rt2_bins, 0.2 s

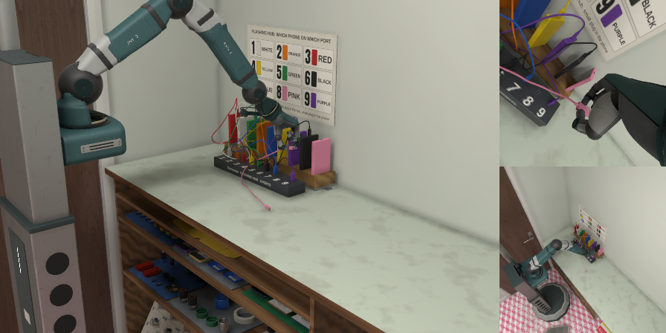R 673 -143 157, 5 -21 -98, 100 2 5, 4, tips 17 33 106, 18 60 108, 7 45 63. Base. Camera -550 -1573 732, 56 76 -32, 80 -60 -1

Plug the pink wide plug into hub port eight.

0 133 115 96 125 128 128 255 128 128 128 128 128 128 128 128 128 128 128 128
